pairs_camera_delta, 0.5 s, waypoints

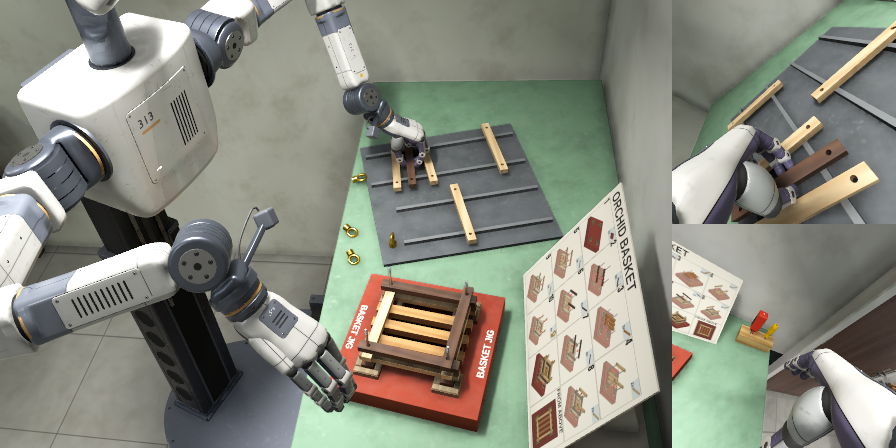R -35 191 913, 12 70 70, 86 28 -43, 96, tips 15 -12 123, 21 106 124, 4 106 125, -13 107 122, -28 104 102. L 191 -161 1786, 13 71 70, -99 10 9, 16, tips 15 -30 124, 23 -60 125, 6 -61 125, -10 -40 65, -21 -39 59. Base. Camera 1198, -12 -70 -70

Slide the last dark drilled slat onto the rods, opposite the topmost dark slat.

R: position x=+0 y=+0 z=+0 | L: position x=-8 y=-29 z=-47 rotation rx=+0.2 ry=+0.8 rz=+1.0 grip=-16 thumb thumb_x=+3 thumb_y=-22 thumb_z=-7 index index_x=-2 index_y=+10 index_z=-4 middle middle_x=-1 middle_y=+11 middle_z=-4 ring ring_x=+0 ring_y=+0 ring_z=-5 little little_x=+1 little_y=-1 little_z=-5 | base forward=+0 left=+0 turn_left=+0.0
